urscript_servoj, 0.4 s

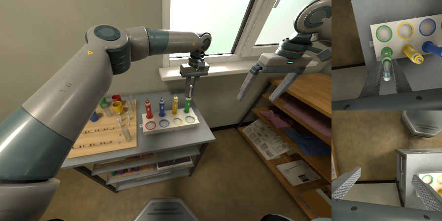R joints 110 64 -85 112 -72 108 -129, 498 -388 1039, 0 0 -100, 0 100 0, 128. L joints 107 -8 -104 59 -67 85 -105, 649 -147 950, 0 1 -100, -18 98 0, 26. Torso joints 594. Base. Camera 138 -4 1323, 71 -1 -70, -2 -100 0
servoj([1.9265, 1.1252, -1.4815, 1.9605, -1.2649, 1.8867, -2.2499]) # right
rq_move(0) # right
servoj([1.8732, -0.1452, -1.8110, 1.0378, -1.1753, 1.4889, -1.8320]) # left
rq_move(203) # left
set_torso([0.594])
set_base([0.000, 0.000, 0.0000])

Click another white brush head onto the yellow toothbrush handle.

servoj([1.9259, 1.1263, -1.4817, 1.9620, -1.2651, 1.8856, -2.2494]) # right
servoj([1.9269, -0.1546, -1.7737, 0.9868, -1.1443, 1.5582, -1.8594]) # left
set_base([0.000, 0.000, -0.0005])
